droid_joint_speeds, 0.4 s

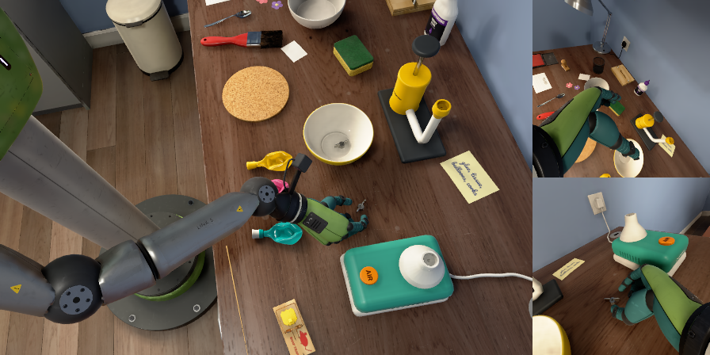R joints 43 -2 -76 51 -19 -44 144, 655 119 23, 43 60 -67, 81 -58 0, 18, tips 15 24 124, 15 70 125, 6 43 74, -10 40 66, -21 39 59. L joints -19 111 14 138 -129 79 5, 465 388 379, 76 -14 -63, 8 -95 30, 96, tips 15 12 123, 21 -106 124, 4 -106 125, -13 -107 122, -28 -104 102. Camera 631 -179 796, -21 38 -90, 95 30 -9

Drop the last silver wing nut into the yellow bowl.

[0.09, -0.08, -0.20, -0.21, 0.04, 0.08, 0.20, 0.82, 0.000, -0.013, 0.004, 0.000, 0.014, 0.004, 0.000, 0.000, 0.004, 0.000, 0.000, 0.004, -0.001, 0.000, 0.004, 0.00, 0.00, 0.00, 0.00, 0.00, 0.00, 0.00, 0.00, 0.000, 0.000, 0.000, 0.000, 0.000, 0.000, 0.000, 0.000, 0.000, 0.000, 0.000, 0.000, 0.000, 0.000, 0.000]
